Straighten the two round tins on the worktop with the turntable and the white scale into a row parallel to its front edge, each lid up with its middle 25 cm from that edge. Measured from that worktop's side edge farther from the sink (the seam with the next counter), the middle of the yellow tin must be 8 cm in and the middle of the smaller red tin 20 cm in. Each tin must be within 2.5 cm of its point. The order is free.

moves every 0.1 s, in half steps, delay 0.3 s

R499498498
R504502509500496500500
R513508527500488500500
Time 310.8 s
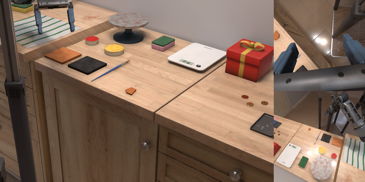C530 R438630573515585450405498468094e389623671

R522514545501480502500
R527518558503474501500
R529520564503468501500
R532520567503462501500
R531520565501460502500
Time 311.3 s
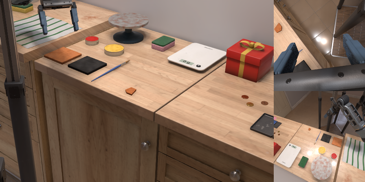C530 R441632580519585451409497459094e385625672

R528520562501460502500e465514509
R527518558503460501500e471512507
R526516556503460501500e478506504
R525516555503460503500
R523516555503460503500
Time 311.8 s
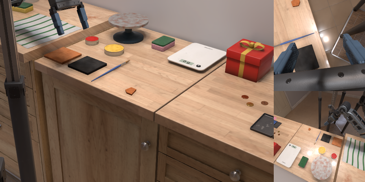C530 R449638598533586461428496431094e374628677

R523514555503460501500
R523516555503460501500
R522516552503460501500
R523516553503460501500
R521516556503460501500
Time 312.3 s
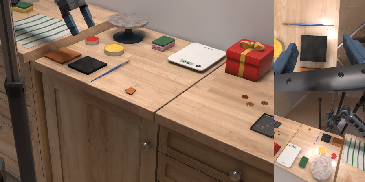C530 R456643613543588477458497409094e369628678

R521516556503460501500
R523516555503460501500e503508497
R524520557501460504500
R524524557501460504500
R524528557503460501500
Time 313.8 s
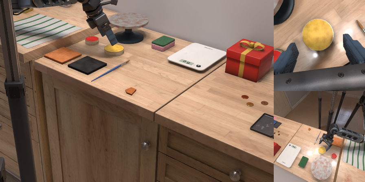C530 R477669652539590519543500410094e373635675

R499498498
hold
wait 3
R499492496
hold
hold
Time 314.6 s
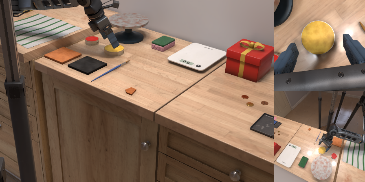C530 R478671653540590519543500410094e373637674

hold
R501508504499498498500
R505520509
R509528512
R511530511
R512528508
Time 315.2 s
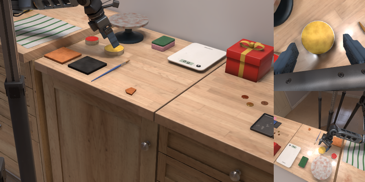C530 R478671653540590519544500410094e373637674

R510524505
R510518503
R505512502
R502506499
hold
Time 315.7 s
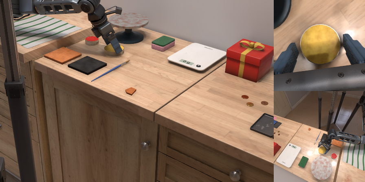C530 R481679656540590519544500410094e373640672

hold
hold
R499496498500500500478
hold
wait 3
R499496498
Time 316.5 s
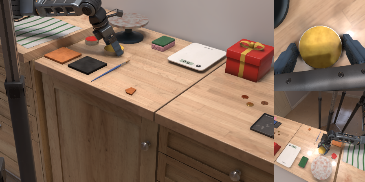C530 R482682656540590519544500410094e373641672

hold
hold
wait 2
R502476495
R509456490
R525446475500502500500
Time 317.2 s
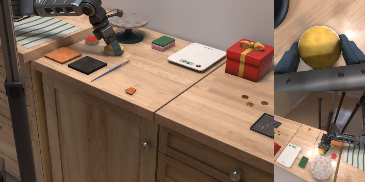C530 R482682656540590519544500410081e373641672

R541446463500504500500
R560458445500506500500
R574470435500506500500
R582484428500508500500
R584490427501508497500
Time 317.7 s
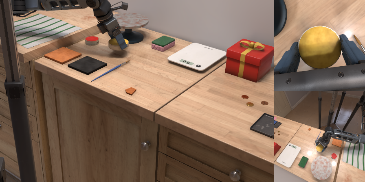C530 R489671651540590518542500409081e380636671

R583494425501510497500
R583496425502510499500
R581494426500510500500
R581494426499510498500e573488429
R582496428499510498500
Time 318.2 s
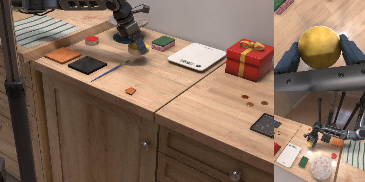C530 R510669632541590515535500406081e402630660

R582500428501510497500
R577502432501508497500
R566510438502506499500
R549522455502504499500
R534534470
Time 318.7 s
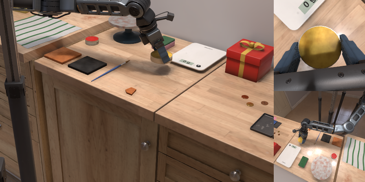C530 R532670613542590511527499404081e421625640

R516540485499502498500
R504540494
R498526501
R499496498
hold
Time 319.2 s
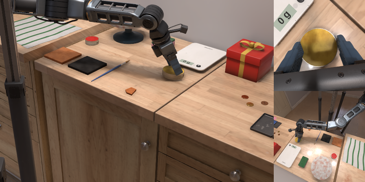C530 R542677604543590510524499403072e430624623

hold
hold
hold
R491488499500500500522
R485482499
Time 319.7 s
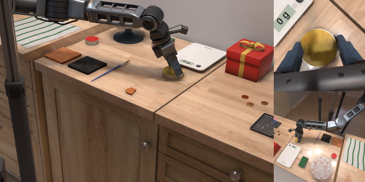C530 R542677604543590510524500403072e430624623

R479480502
R477486500
R483492500
hold
R497496499
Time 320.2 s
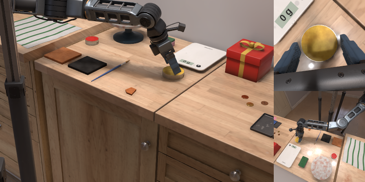C530 R539675604543590510524499403088e428624626

hold
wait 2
R504506499
R510518498502502499500
R511524500
R511520500
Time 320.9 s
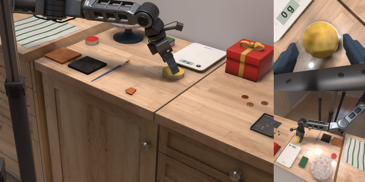C530 R538675605543590510524499403094e427625629

R509516501
R506510500
R501504497
hold
R499496496
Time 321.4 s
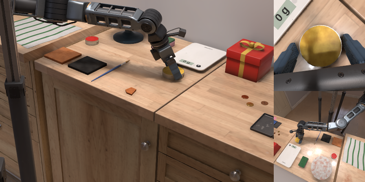C530 R541681605543590510523500403094e429626625

hold
R499494498500500500479
hold
hold
hold
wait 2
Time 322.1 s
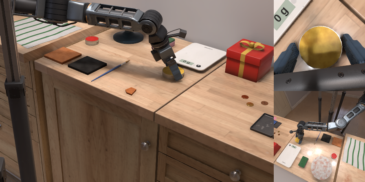C530 R541682605543590510523500403094e429626624

hold
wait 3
R501478491
R507464485
R509478479
R510506481
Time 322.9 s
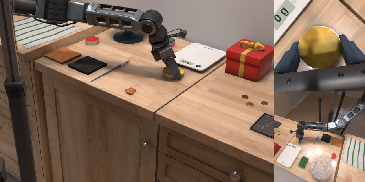C530 R541682605543590510523500403081e429626624

R506520487
R501514491
R497506499
hold
hold
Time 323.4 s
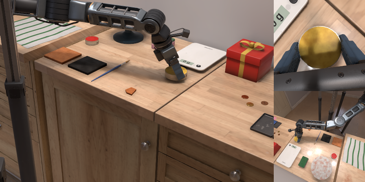C530 R543680601543590510523500403081e431625620

hold
R499498496500500500513
hold
hold
hold
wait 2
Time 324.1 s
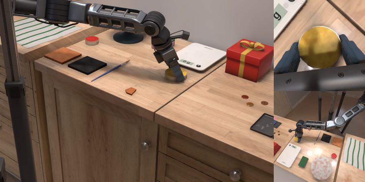C530 R543682601543590510523500403082e431625619

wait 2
R495476498
R489454498
R477436502502496499500
R465434509500492500500
R443446530500490500500
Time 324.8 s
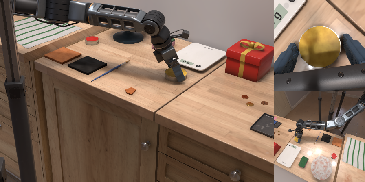C530 R543679601543590510523500403094e431625620

R424464553500486500500
R414482565500484500500e440520589
R412492568499482503497e436526580
R409496571499480503500
R409498571501478502493
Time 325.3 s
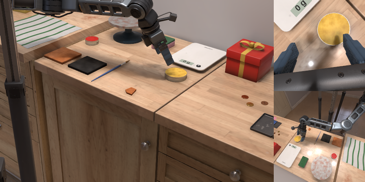C530 R529667609543589514532500405094e424622636

R409498571501478502500
R411498570499476503493
R409498571498476501500
R409500571500476500496
R409498571501476502500
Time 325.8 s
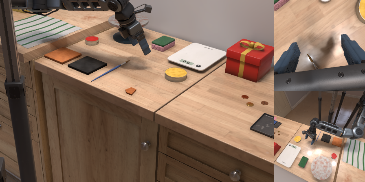C530 R507666628539590521548500412084e407628655

R409498571499476503496
R411498570499476503500
R409498571501478502500e420518533
R411498570501480502500e420522526
R413498570501480502500e418512527
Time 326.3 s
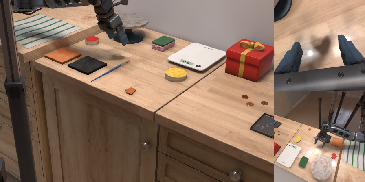C530 R484666648533590528566499425076e388632669

R420502565501482502500e419482533
R427504560500486500497e422476530
R440510555500490500500
R452516548498492501500
R469522537499494503500
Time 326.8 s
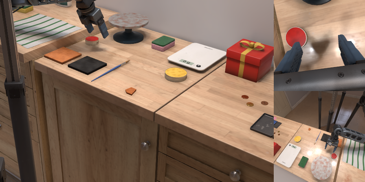C530 R462667666527590534578500437076e366634677

R483524528
R493520515
R499514509
hold
hold
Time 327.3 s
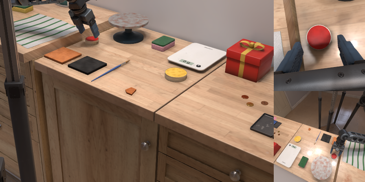C530 R454673677525591535581500441073e354635680

hold
R499496498
R499498498502500499495
R503508501
R508520505
R509524507
R507522508
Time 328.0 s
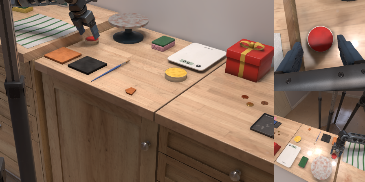C530 R454674678525590535581500442073e353636679

R505518507499500498500
R504514505
R501506502500500500500
hold
hold
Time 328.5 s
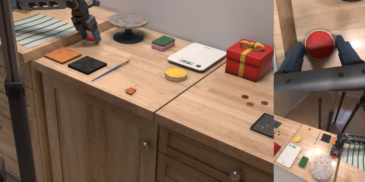C530 R456681680525590535581500442068e353638678

R499496498500500500481
hold
hold
hold
hold
hold
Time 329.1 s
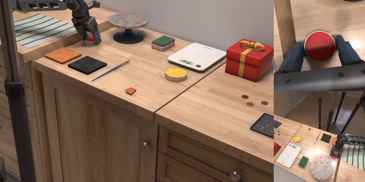C530 R456682681525590535581500442063e353639678

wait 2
R504476494
R512456487500502500500
R530444471500504500500
R547448454500508500500
R566460436500512500500
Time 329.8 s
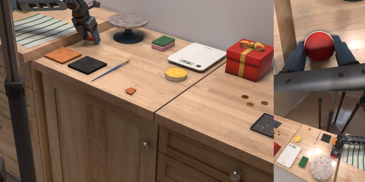C530 R456680680525590535581500442057e354638678

R578472425502516499500
R584484418502518499500
R586492418500518500500
R586496418499520498500
R586496418499522498500
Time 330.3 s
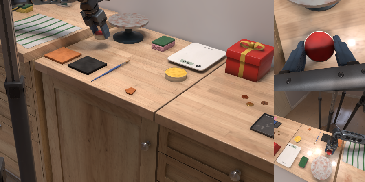C530 R470670668528590533576500435057e369632677

R584494418499522498500
R584496417500520500500
R584498417502518499500
R584498417502518499500
R580500422499518498500
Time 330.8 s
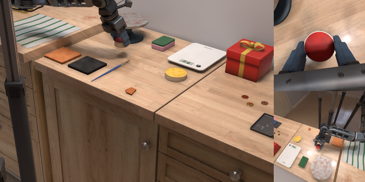C530 R492669646533590527563500422057e391628668

R573508429499514498500
R558522444499510498500
R541532456502508499500
R521540477
R507540491
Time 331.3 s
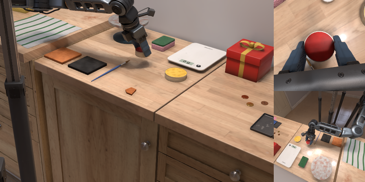C530 R513671626537591521550500413057e411625652

R498530501
R496518500
hold
R499500498
hold
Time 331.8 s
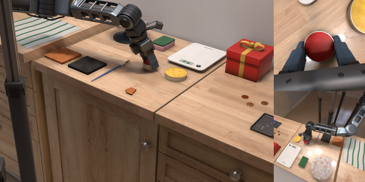C530 R519681620538590521547500412057e415629646

R499498498500500500500
R499496498
hold
hold
hold
R497496499500500500514
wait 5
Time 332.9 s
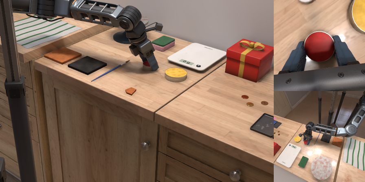C530 R519682620538590520547500412057e415629646

hold
R493482494
R486464490
R475444486
R468432482500500500509
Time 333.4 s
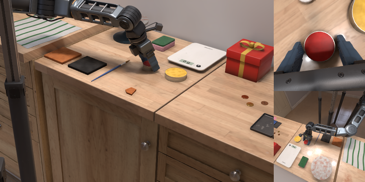C530 R519682620538590520547500412071e415629646

R464420478
R461418476500500500517
R464424478
R467432481500500500511
R473444485
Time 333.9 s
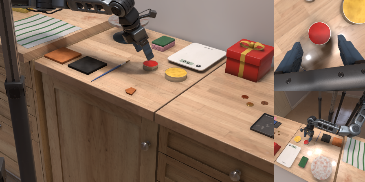C530 R512666616538590520547500412078e413624650

R478454487
R485468489
R488478492
R493488494
hold
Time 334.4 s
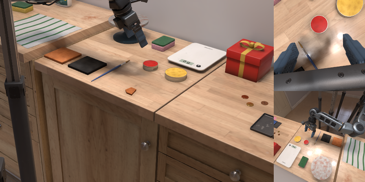C530 R505651612539590520547500412094e412617654

R499496498
hold
hold
hold
hold
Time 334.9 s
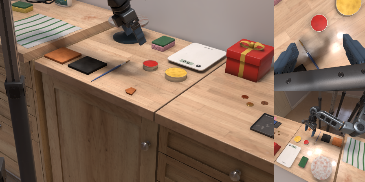C530 R504649612538590520547500412094e412615654

hold
hold
hold
hold
hold
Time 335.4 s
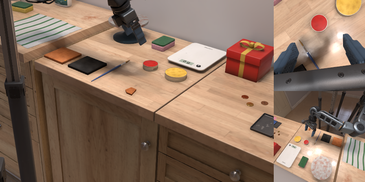C530 R504649612538590520547500412094e412615654

done
